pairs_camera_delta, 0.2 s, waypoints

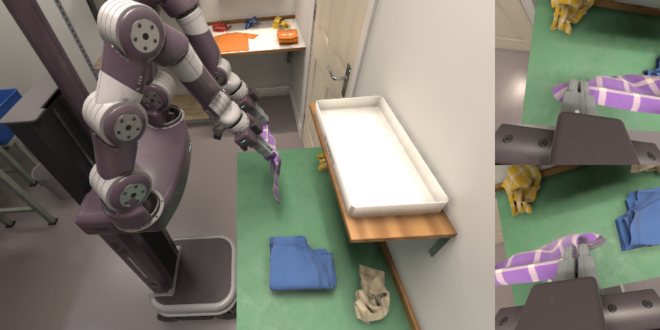R 59 -42 833, 63 54 55, -5 74 -67, 7. L 56 -159 943, 64 55 54, -5 73 -68, 2. Base. Camera 1653, -7 -68 -73

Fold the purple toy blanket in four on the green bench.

R: position x=+0 y=+2 z=-1 rotation rx=-0.5 ry=+0.1 rz=+0.1 grip=-1 | L: position x=+1 y=-2 z=+1 rotation rx=+0.4 ry=-0.1 rz=-0.2 grip=+1 | base forward=+0 left=+0 turn_left=+0.0
